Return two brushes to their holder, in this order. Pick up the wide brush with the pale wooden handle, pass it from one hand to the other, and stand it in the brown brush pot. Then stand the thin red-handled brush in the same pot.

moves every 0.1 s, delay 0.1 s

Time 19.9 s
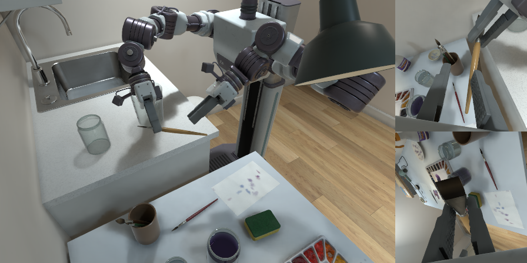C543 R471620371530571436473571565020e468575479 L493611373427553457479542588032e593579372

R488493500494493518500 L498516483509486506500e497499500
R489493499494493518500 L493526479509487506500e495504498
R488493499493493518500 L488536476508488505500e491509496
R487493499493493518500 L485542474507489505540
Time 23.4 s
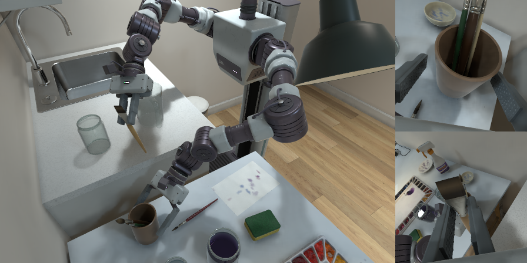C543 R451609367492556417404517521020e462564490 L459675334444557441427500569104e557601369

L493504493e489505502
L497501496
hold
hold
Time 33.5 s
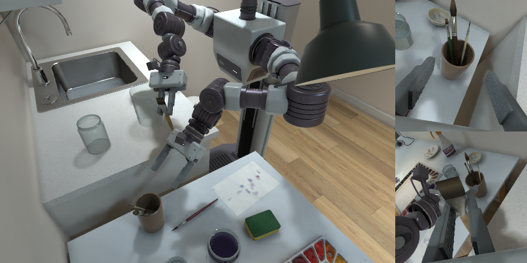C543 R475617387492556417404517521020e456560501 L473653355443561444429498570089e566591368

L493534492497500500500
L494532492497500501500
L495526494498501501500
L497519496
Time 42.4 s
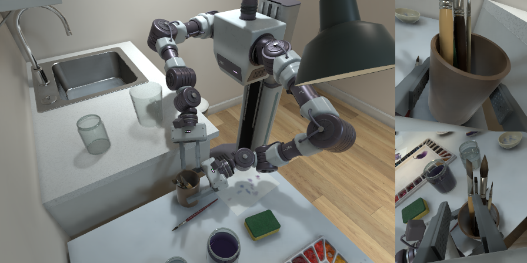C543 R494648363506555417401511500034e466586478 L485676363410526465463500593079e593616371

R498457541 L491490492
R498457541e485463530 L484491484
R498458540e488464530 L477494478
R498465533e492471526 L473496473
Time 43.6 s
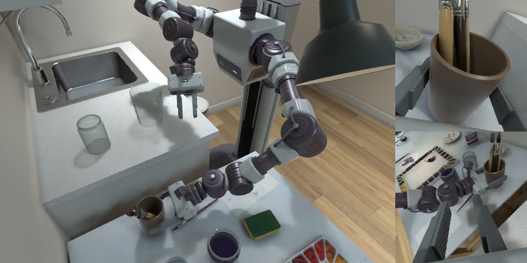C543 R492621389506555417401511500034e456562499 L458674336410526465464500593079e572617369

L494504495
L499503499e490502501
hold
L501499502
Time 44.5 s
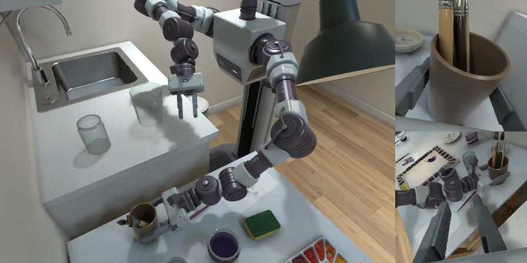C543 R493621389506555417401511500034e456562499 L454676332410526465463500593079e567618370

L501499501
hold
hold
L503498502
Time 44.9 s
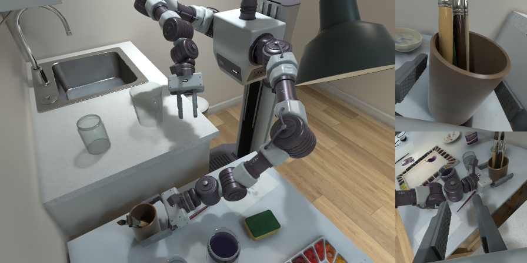C543 R493621389506555417401511500034e456562499 L454676333410526465463500593104e567618370

L506497504
L514496507
L524494511
L532493513501500498500
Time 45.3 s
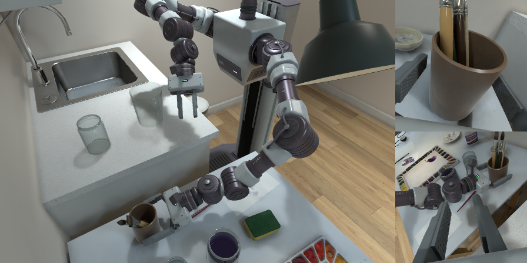C543 R493621389506555417401511500034e456562499 L458676334410526464463500593104e572617369

L535491515503499496500
L533490514505498492460
L529491512507497488460
L524492510509496485460
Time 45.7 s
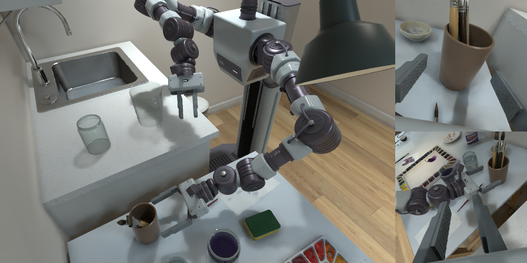C543 R493621389506555417401511500034e456562499 L470673338412532464462499592103e584612369

L521494509510496483460
L518495507511495482460
L515497504511495482460
L511499503511495482467
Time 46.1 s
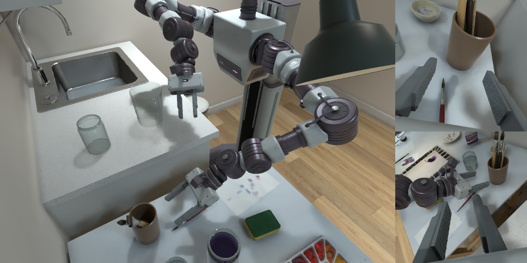C543 R493621389506555417401511500034e456562499 L480671342426558465455496589065e591602369

L508500501510495482500e472479496
L507500501510495481500e464479495
L506499500511495481500e462480497
L505499501511494481500
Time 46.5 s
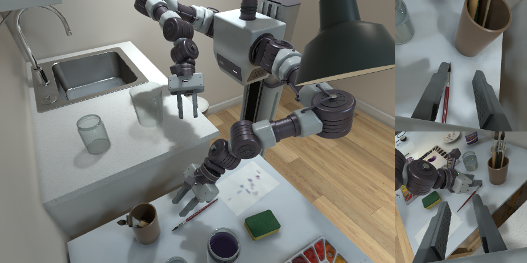C543 R493621389506555417401511500034e456562499 L483671342442576470449496586036e583596368

L505498500510494482500
L506496500510494482500
L507495501511495482500
L506493502509495484500
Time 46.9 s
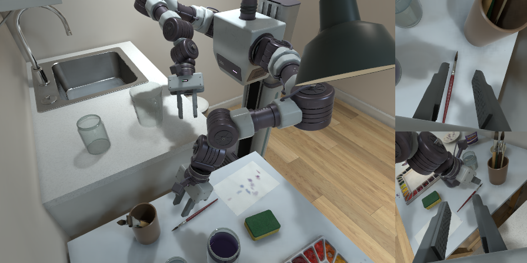C543 R493621389506555417401511500034e456562499 L485671342465591478442497581036e568590369

L505494502507496488500
L505495502505497492500
L503497501503499495500
L502498501
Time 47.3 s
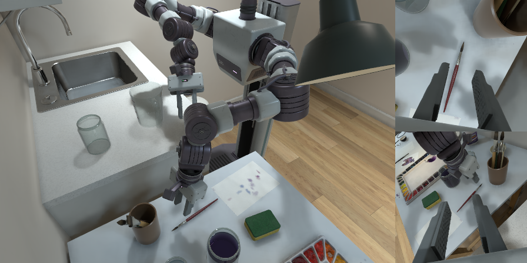C543 R492621389506555417401511500034e456562499 L487669342483598487437499578036e555585371

hold
hold
hold
L500504502499500500483
L499511501
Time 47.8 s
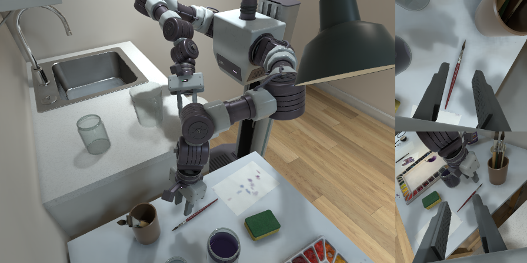C543 R493621389506555417401511500034e456562499 L487669342485598488437500578036e553585371

L499524501
L498534500499500501500
L498540500
L498538499
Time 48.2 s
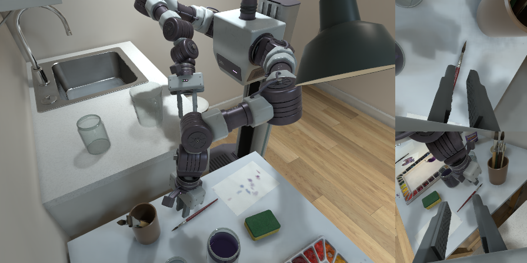C543 R493621389506555417401511500034e456562499 L487678342485598487437500578019e552590371

L499530500
L499521501
L500512502
L500506502
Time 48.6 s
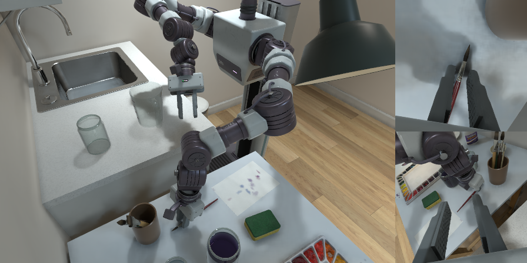C543 R493621389506555417401511500034e456562499 L486692341485598487437500578019e550597371

L500502501
hold
hold
hold
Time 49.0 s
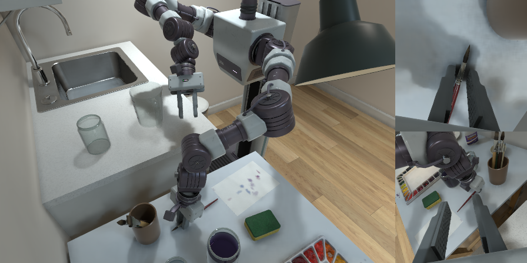C543 R493621389506555417401511500034e456562499 L486693341484598487437500578019e549598371

L500500501500501500481
hold
hold
L501499501
hold
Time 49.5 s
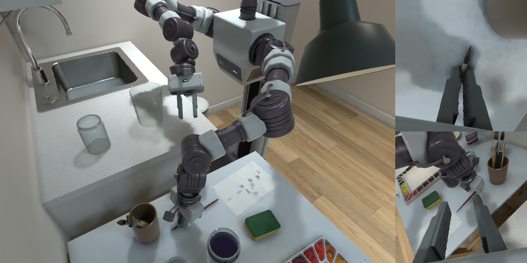C543 R493621389506555417401511500034e456562499 L486694341484598487438500579008e549599371

L501498501
hold
hold
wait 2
L500495502
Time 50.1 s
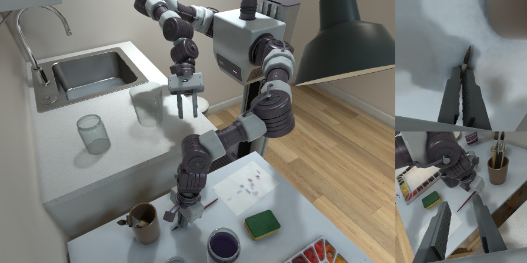C543 R493621389506555417401511500034e456562499 L486694341484598487438500578007e549599371

L500490501499499501500
L500481500497499503500e506488499
L500473499495500505500e515486497
L498462498493500508500e525485496
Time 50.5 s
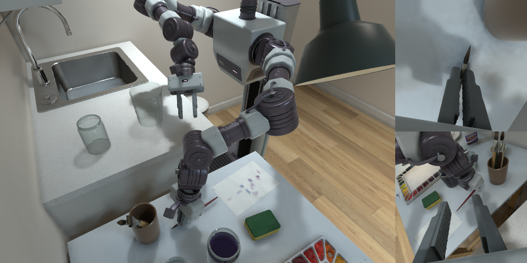C543 R493620389506555417401511500034e456561499 L485687340480597483437501578007e553594370

L497456496490499511500e530488496
L493449494488498514500e530487497
L490448493487498515500e529487499
L485446492486499515500e522489500
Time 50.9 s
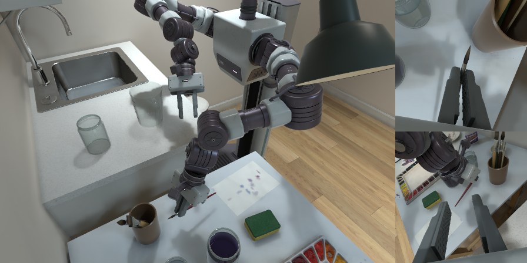C543 R493621389506555417401511500034e456562499 L483668338464588469436501577007e567589369

L481445491486499515500
L476444491486498515500
L473446491486498515500
L469448491485498516500
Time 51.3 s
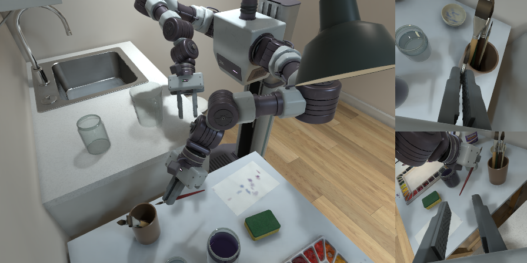C543 R493621389506555417401511500034e456562499 L475649334450573454434502575007e571586369

L468451491485499516500
L468457492486498516500
L467461493486498516500e487501500
L468468494485499516500e485504499
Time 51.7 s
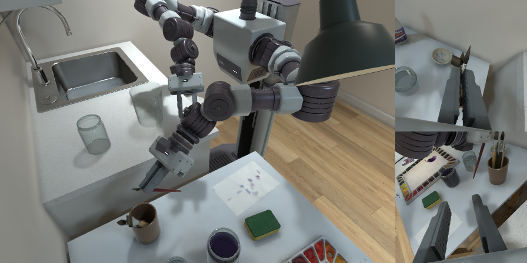C543 R493621389506555417401511500034e456562499 L462630330437550441432501573007e570585369

L470476495485499515500
L473484496485499515500
L475488497486499516500
L480494498487499514500
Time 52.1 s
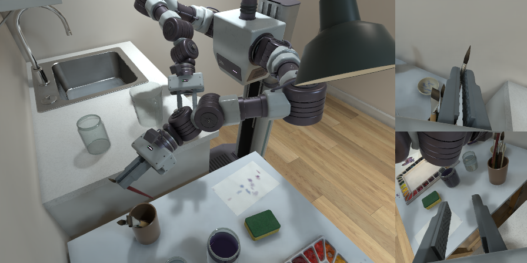C543 R493621389506555417401511500034e456562499 L448621328430520431430500571007e563589369

L485497499489499512500
L491498501493499508500
L496499501496500505500
L499499502498500502500
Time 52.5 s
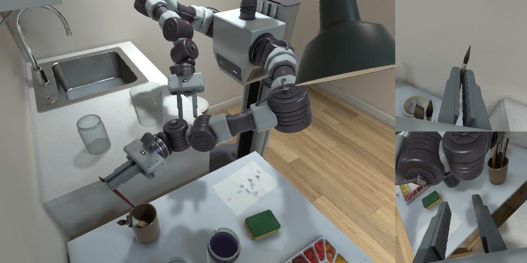C543 R493621389506555417401511500034e456562499 L444620327430505429429499570007e558593369

hold
L500499501
hold
hold
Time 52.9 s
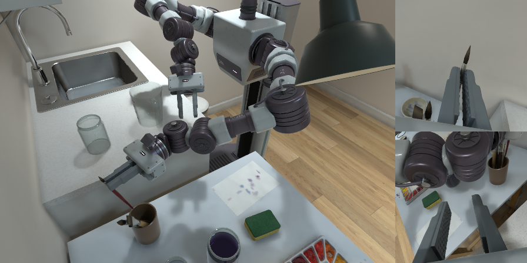C543 R493621389506555417401511500034e456562499 L443620327430503429429499570007e557593369

hold
L501501502
L501506503500500501500
L503514504
L504522505501500502500
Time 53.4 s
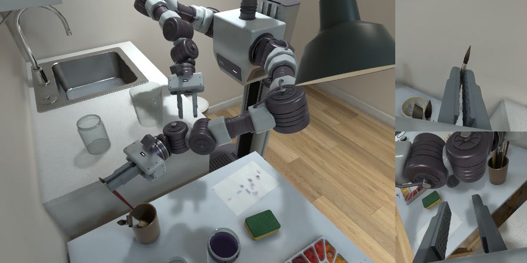C543 R493621389506555417401511500034e456562499 L443621327430503429429499570007e557594369

L505531506e494521500
L506536507e493524502
L507538508e494529502
L507536509e494531502
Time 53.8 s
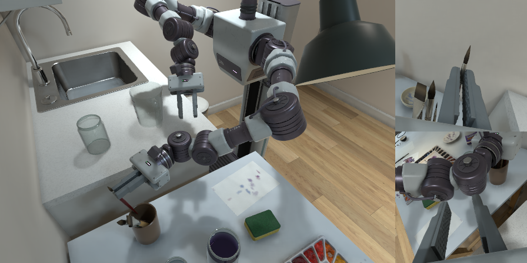C543 R493621389506555417401511500034e456562499 L445633329430503429429497570007e555601370

L507533508e495529503
L505527507e495525504
L504520505
L503512504
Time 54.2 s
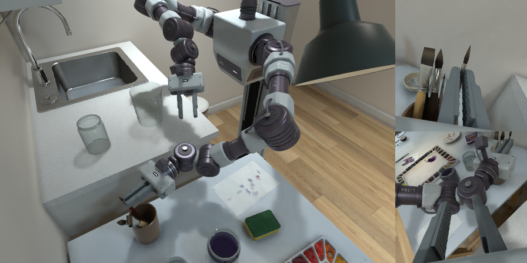C543 R493621389506555417401511500034e456562499 L448647331429503429429497570007e554612371

L502506503
L501503502
hold
hold
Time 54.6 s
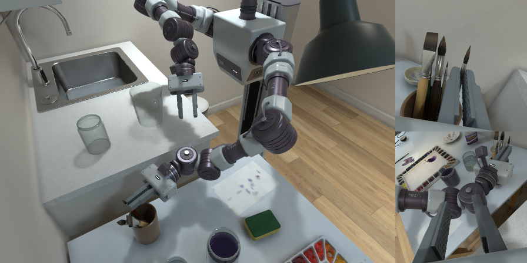C543 R493621389506555417401511500034e456562499 L448652332430503429429497570007e553614371

hold
L501498502500500500521
hold
hold
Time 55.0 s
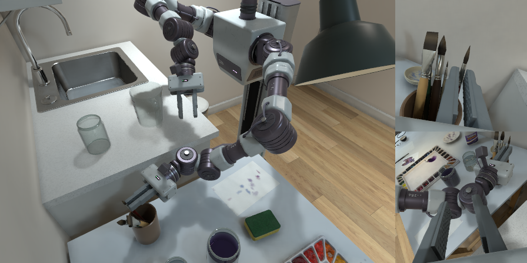C543 R493621389506555417401511500034e456562499 L448652332429503429429497570012e553614371

hold
hold
hold
L502498503
L504497505
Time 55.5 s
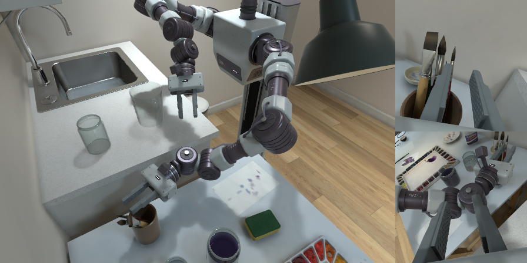C543 R493621389506555417401511500034e456562499 L448652332430503429429497570028e553614371

L509496509
L517494513e514502498
L528490516e522504496
L540487518
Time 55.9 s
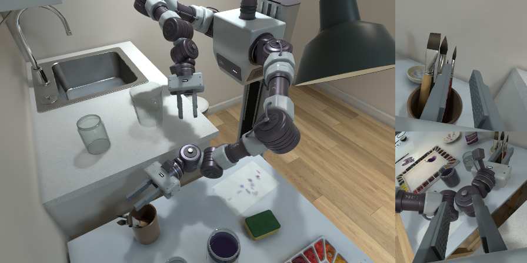C543 R493621389506555417401511500034e456562499 L452650335429503429429497570028e556614371

L547486517e538503497
L551486515e543505499
L548488513
L539490510
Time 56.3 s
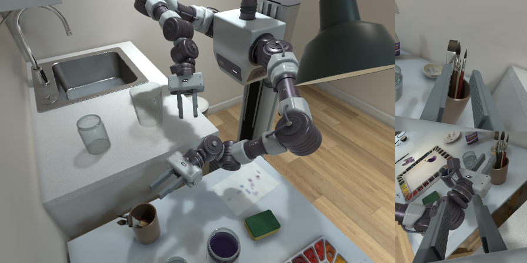C543 R493621389506555417401511500034e456562499 L472645341430504429429496570028e576615369

L525493507e522503502
L513495505e513505502
L505498503e505503501
hold
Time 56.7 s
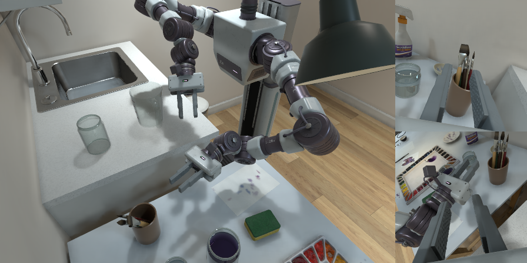C543 R493621389506555417401511500034e456562499 L481643343429503429429497570028e582616369

hold
hold
hold
hold
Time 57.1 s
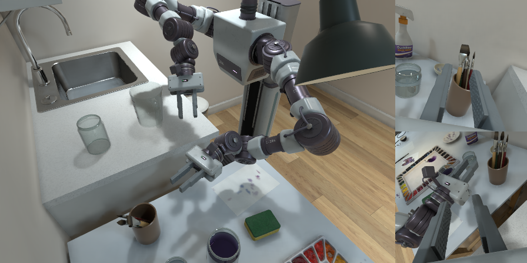C543 R493621389506555417401511500034e456562499 L482643343430503429429497570028e582616369

hold
hold
hold
hold
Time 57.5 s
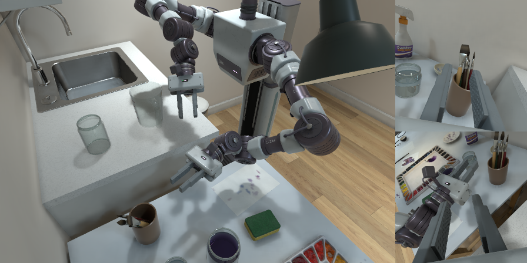C543 R493621389506555417401511500034e456562499 L482643343430503429429497570028e582616369

done
